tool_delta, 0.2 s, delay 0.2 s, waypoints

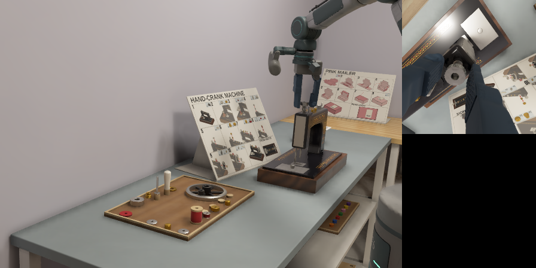R 342 259 1613, 0 100 0, -100 0 -6, 35. Base. Camera 521, 1 23 97, 100 -5 0

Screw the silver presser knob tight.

R513493500500500389500 B501500500
